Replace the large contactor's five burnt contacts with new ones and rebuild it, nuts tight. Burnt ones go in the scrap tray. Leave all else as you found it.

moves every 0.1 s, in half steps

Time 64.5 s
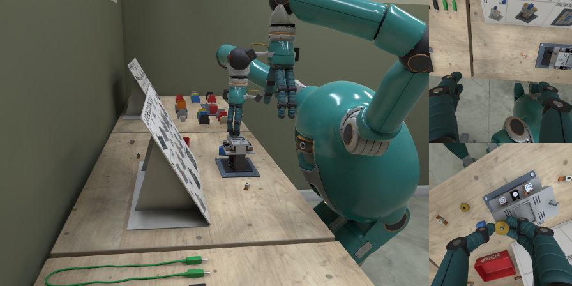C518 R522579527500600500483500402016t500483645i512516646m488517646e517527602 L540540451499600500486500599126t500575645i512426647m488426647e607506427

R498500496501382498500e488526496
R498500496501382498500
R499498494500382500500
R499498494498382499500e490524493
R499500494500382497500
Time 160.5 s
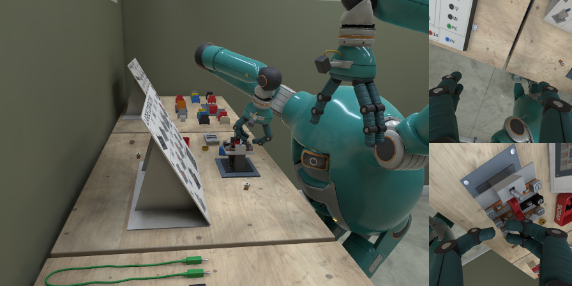C518 R534585517485593533408474530015t500483630i512515630m488515631e497523557 L563540406499600500457500590126t500575645i512426647m488426647e634506402

R488450499501500496500
R472450497501498488500
R445466493503496482500e502498544
R422484491503496480500e496512542
R424500490502496481500e491522528
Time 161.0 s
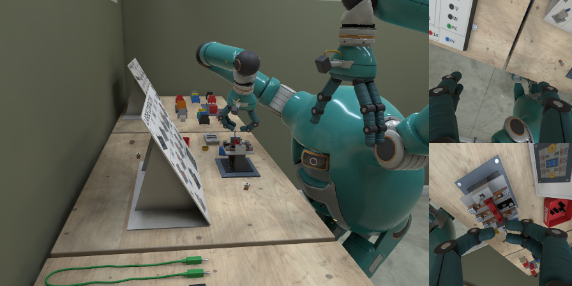C518 R521576516497594534405487527015t500483630i512515630m488516631e498522566 L563540406499600500457500590126t500575645i512426647m488426647e634506402

R443514492501496486500e492518517
R471520495500498493500e497506508
R491520498e500500503
R500514500e502498501
hold
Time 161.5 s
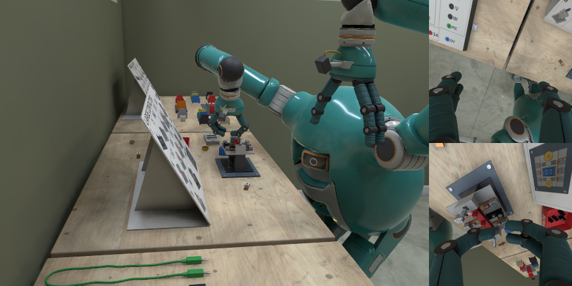C518 R515581515501594534404492526015t500483630i512515630m488516631e497524568 L563540406499600500457500590126t500575645i512426647m488426647e634506402

hold
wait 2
R500514500
R497528500
R497532500
R500528500
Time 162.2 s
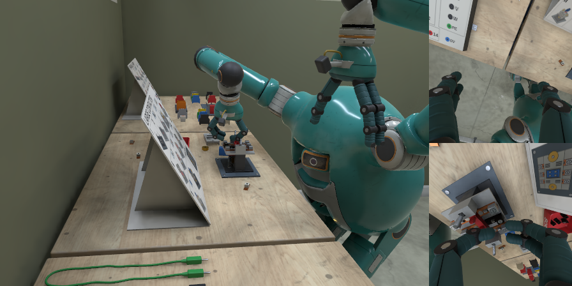C518 R515585515501594534404492526015t500483630i512515630m488516631e496526568 L563540406499600500457500590126t500575645i512426647m488426647e634506402

R500522500
R500516500
hold
hold
hold
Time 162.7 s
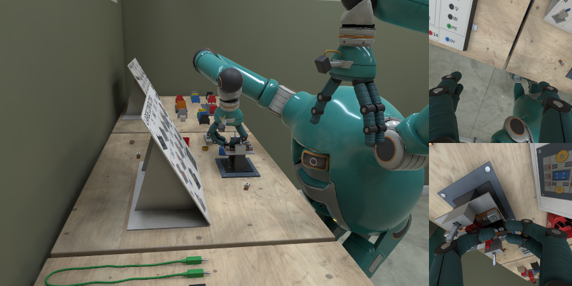C518 R515589515501594534404492526015t500483630i512515630m488516631e495528568 L563540406499600500457500590126t500575645i512426647m488426647e634506402

Rt500505500i500495500m500495500
hold
Rt500505500m500495500
Rt500504500i500498500m500495500
Rt500499500i500501500m500495500
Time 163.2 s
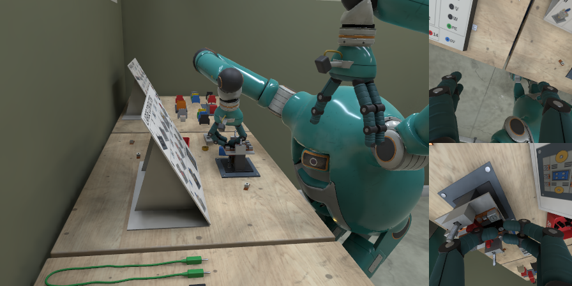C518 R515588515501594534404492526006t500488630i512512631m488510631e495528568 L563540406499600500457500590126t500575645i512426647m488426647e634506402

Rm500495500
Rt500500499i500499499m500498500
Rt500503498i500497499m500500499
hold
hold
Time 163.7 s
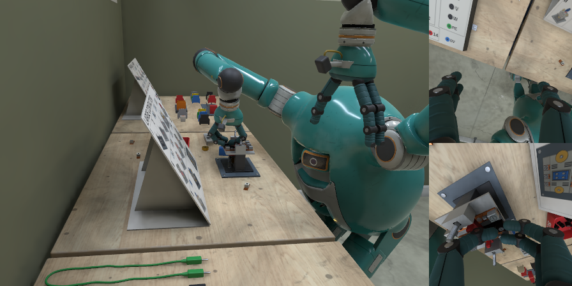C518 R515589515501594534404492526005t500488629i512512631m488507630e495528568 L563540406499600500457500590126t500575645i512426647m488426647e634506402

Rt500502499
hold
R500498500
R500492500
R500484500
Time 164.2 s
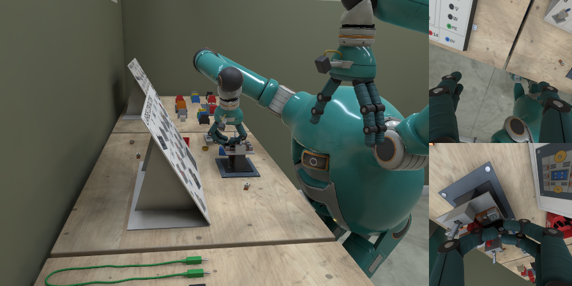C518 R515587515501594534404492526005t500488629i512512631m488507630e495528568 L563540406499600500457500590126t500575645i512426647m488426647e634506402

R500480500
R500476500
R498472499
R498474499
hold
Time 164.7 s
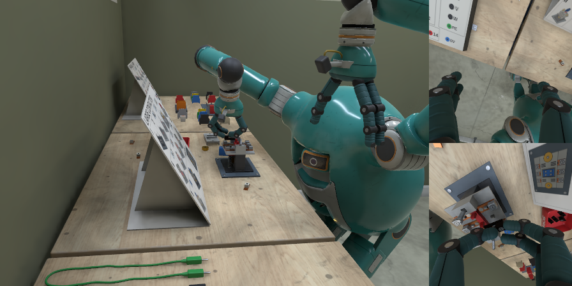C518 R515581515501594534404492526005t500488629i512512631m488507630e497525568 L563540406499600500457500590126t500575645i512426647m488426647e634506402

hold
hold
R497480518499508502500
R491462538495520504500i500497498
R482462570494532505500m500499500
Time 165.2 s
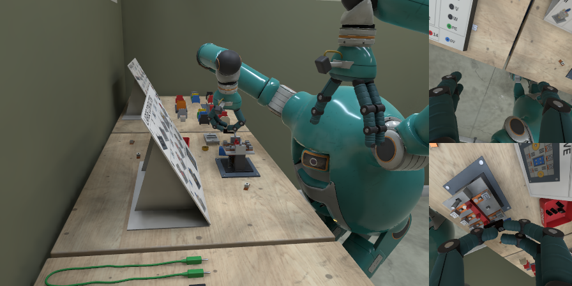C518 R514576521503595531407491536005t500488629i512512631m488507630e498524574 L563540406499600500457500590126t500575645i512426647m488426647e634506402

R471476591492542504500
R453484598492546504500e539520620
R438492591493548502500t500503499
R425504576493548502500
R414518560496548502500i500496499
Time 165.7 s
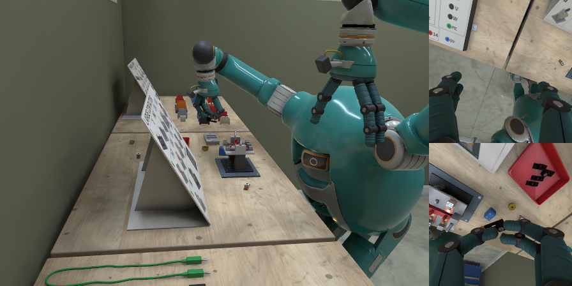C518 R498574544512597520432493573004t500488630i512513631m488506630e508530602 L563540406499600500457500590126t500575645i512426647m488426647e634506402

R410538540496548502500t500503498i500495498
R410556522497548500500m500499500
R416566512497546500500
R425568503498544499500
R446558499498532499500
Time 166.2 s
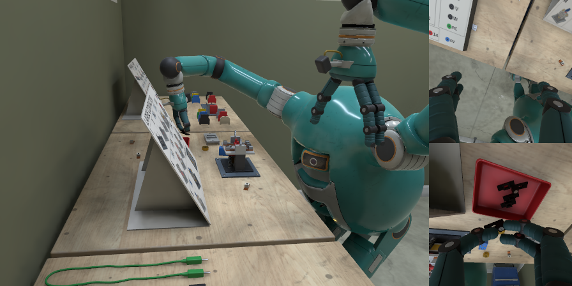C518 R476590549521597511468496595004t500488630i512512631m488506630e507537605 L563540406499600500457500590126t500575645i512426647m488426647e634506402

R468542499500518500500
R487522498499508502500
hold
hold
hold
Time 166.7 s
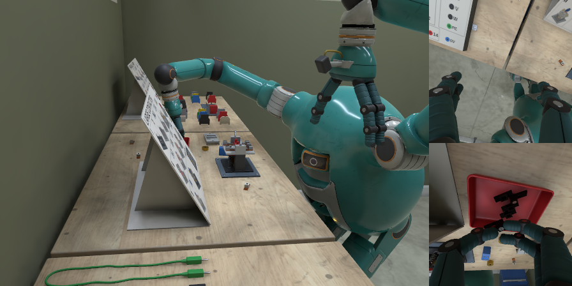C518 R474594549521597510473496596004t500488630i512512631m488506630e505539604 L563540406499600500457500590126t500575645i512426647m488426647e634506402

R501512498e501494498
R500528500
R498534499
R498534499
R498532499
